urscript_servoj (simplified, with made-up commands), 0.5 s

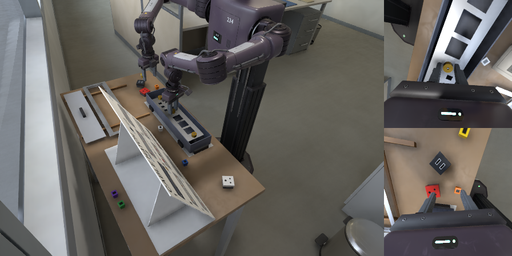R joints 94 79 -115 122 -72 -11 28, 347 -333 92, 0 -1 -100, -97 -24 0, 62. L joints 84 5 -108 97 -72 -8 111, 363 -42 60, 0 0 -100, 94 33 0, 31. Torso joints 770. Base. Camera 841 774 830, -43 -58 -69, -83 55 6
right: servoj([1.6428, 1.3740, -2.0003, 2.1293, -1.2595, -0.1833, 0.4857])
right: rq_move(111)
left: servoj([1.4742, 0.0813, -1.8898, 1.6847, -1.2568, -0.1349, 1.9379])
left: rq_move(182)
set_torso([0.770])
set_base([0.000, 0.000, 0.0000])

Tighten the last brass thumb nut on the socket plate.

right: servoj([1.6418, 1.3736, -2.0009, 2.1284, -1.2576, -0.1841, 0.4851])
left: servoj([1.4277, 0.0934, -1.8408, 1.6715, -1.3040, -0.1701, 2.5067])
set_base([0.000, 0.000, -0.0002])
